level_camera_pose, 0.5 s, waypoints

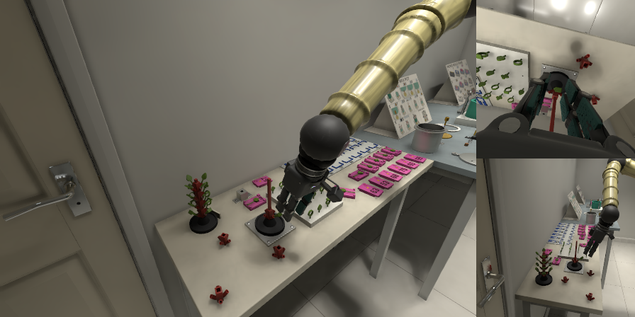R 109 387 457, -17 94 29, -86 0 -51, 30. Camera 506, -3 46 89, 100 7 0
R527597364483594529414500449030

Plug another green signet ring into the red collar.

R539591371504599514406499534030
